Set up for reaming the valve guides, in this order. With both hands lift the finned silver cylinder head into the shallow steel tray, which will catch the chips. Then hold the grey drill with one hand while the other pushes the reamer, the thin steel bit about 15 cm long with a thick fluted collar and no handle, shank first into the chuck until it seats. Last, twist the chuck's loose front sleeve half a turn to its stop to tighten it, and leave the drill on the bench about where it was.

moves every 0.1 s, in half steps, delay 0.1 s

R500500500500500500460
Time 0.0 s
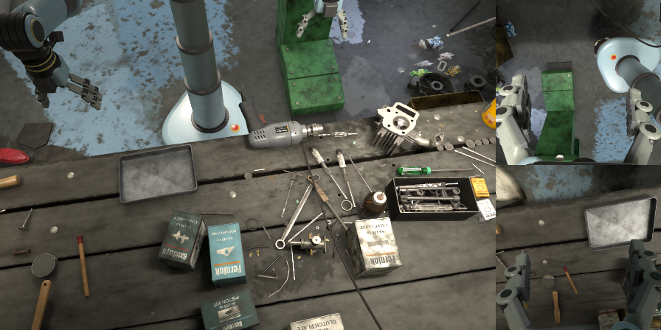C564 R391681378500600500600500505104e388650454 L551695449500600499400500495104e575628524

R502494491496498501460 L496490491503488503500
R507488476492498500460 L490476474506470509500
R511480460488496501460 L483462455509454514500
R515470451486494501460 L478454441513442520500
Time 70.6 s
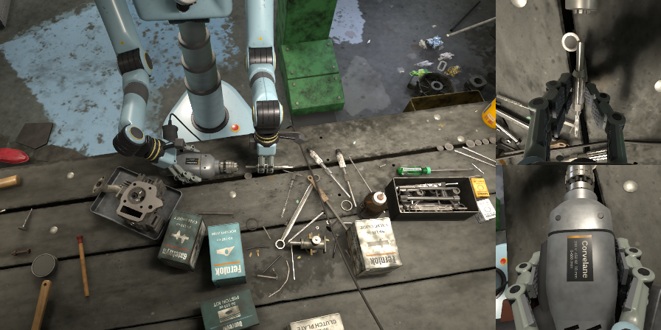C564 R458751369568573502499504400081e407722446 L511747367500599483501517599016e507724450

hold
L490498500
L479498499
L477498499
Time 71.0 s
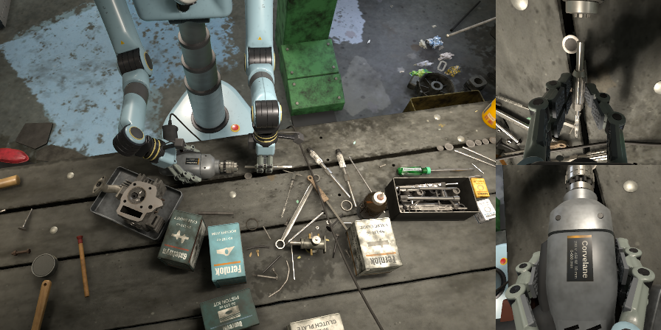C564 R458751369568573502499504400081e407722446 L510747367500599483501517599016e507724450

L484498500
L492498500
hold
hold
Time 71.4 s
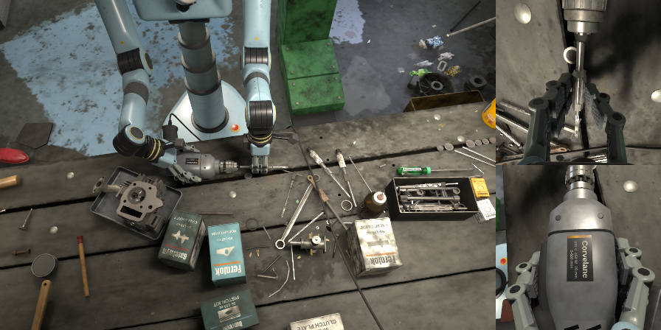C564 R458751369568573502499504400081e407722446 L507747367500599483501517599016e504724450

hold
L497500503
L492500502
L490498500
L490498500
L488498503
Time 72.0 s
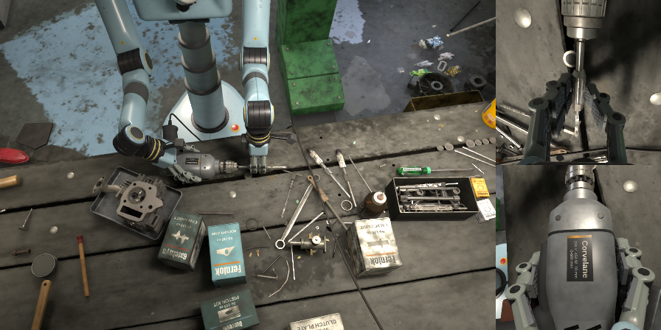C564 R458751369568573502499504400081e407722446 L505747367500599483501517599016e502724450

L500498502
hold
hold
hold
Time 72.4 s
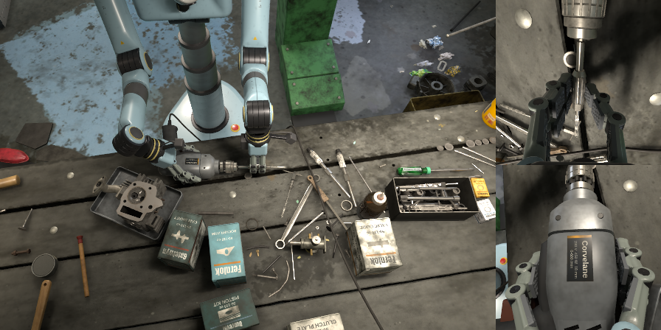C564 R457751369568573502499504400081e407722446 L505747367500599483501517599016e502724450

L500500500
hold
hold
L502500501
hold
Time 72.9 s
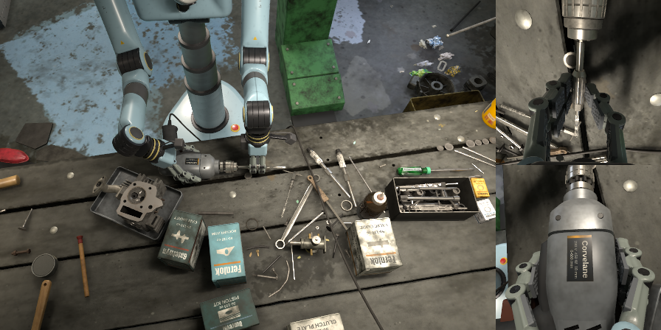C564 R457751369568573502499504400081e407722446 L505747367500599483501517599016e502724450

L500500500
hold
L498500499
hold
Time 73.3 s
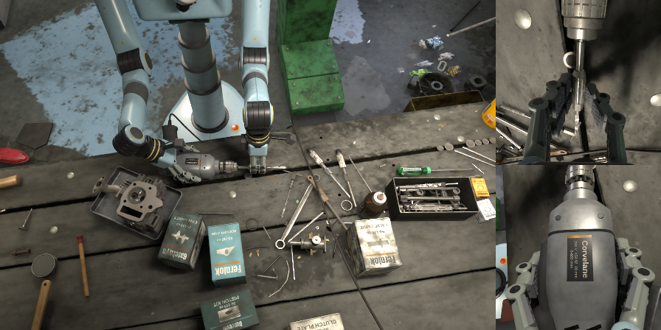C564 R458751369568573502499504400081e407722446 L505748367500599483501517599016e502724450

L500500502
hold
L501500504
L501498504
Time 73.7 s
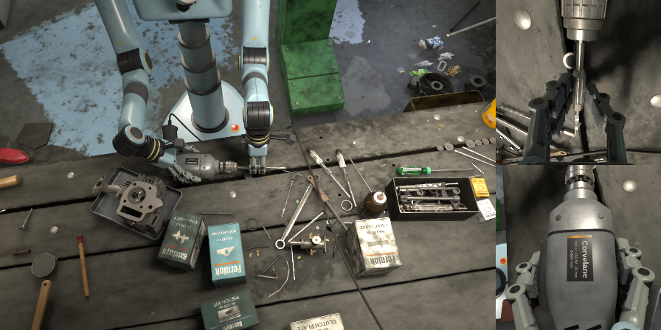C564 R458751369568573502499504400081e407722446 L505748367500599483501517599016e502724450

L500496502
L500494500
hold
L498498499
